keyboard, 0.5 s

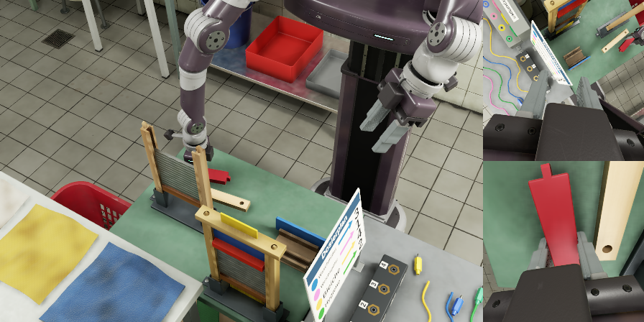R -186 1292 1071, 0 100 0, -26 0 -97, 38. L 210 754 700, -44 90 -7, -28 -7 96, 43. Base. Camera 1305, -4 76 65, 100 5 0

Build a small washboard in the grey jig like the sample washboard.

R> a4 r58 s6 e1 l1 x10
